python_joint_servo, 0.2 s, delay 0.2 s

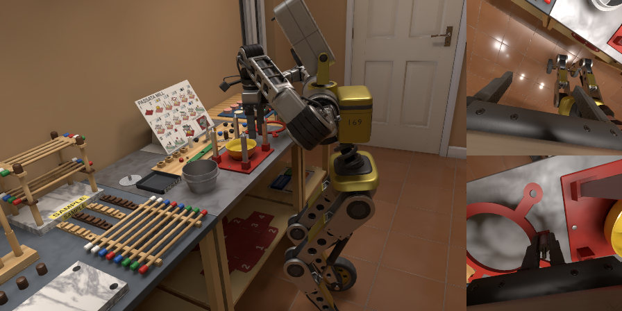R joints 76 81 -80 131 -94 88 -110, 317 -306 72, 0 0 -100, 35 94 0, 16. L joints 164 74 -117 125 134 -115 52, 240 299 326, 0 0 -100, -8 -100 0, 110. Torso joints 351. Base. Camera 81 1287 709, 21 -88 -43, -98 -19 -10
right.servo_j([1.323, 1.413, -1.401, 2.281, -1.648, 1.536, -1.923])
right.gripper.move(0.016)
left.servo_j([2.868, 1.286, -2.038, 2.175, 2.331, -2.011, 0.904])
left.gripper.move(0.110)
torso.move(0.351)
base.move(0.000, 0.000, 0.000)

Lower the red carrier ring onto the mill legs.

right.servo_j([1.593, 1.322, -1.294, 2.235, -1.380, 1.805, -1.856])
right.gripper.move(0.000)
left.servo_j([2.869, 1.287, -2.039, 2.175, 2.331, -2.011, 0.904])
